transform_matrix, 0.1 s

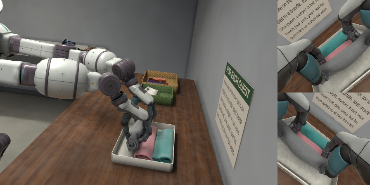R 1052 -299 879, -1 0 -100, 99 12 -1, 25, tips 22 34 153, 30 78 155, 6 81 154. L 1059 -135 880, 0 0 -100, -98 19 0, 27, tips 22 -34 153, 30 -81 154, 6 -82 154. Base. Camera 1151 -1237 1402, -10 94 -33, 99 14 9
right matrix: -0.125 0.992 -0.006 1.052 0.992 0.125 -0.003 -0.299 -0.002 -0.006 -1.000 0.879; gripper: 0.025; thumb: 0.022 0.034 0.153; index: 0.030 0.078 0.155; middle: 0.006 0.081 0.154
left matrix: -0.192 -0.981 -0.002 1.059 -0.981 0.192 -0.002 -0.135 0.002 0.002 -1.000 0.880; gripper: 0.027; thumb: 0.022 -0.034 0.153; index: 0.030 -0.081 0.154; middle: 0.006 -0.082 0.154
base: 0.000 0.000 0.000

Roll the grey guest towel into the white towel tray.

right matrix: -0.125 0.992 -0.004 1.046 0.992 0.125 -0.004 -0.299 -0.003 -0.005 -1.000 0.870; gripper: 0.023; thumb: 0.022 0.035 0.153; index: 0.030 0.077 0.154
left matrix: -0.192 -0.981 -0.003 1.052 -0.981 0.192 -0.002 -0.135 0.003 0.002 -1.000 0.870
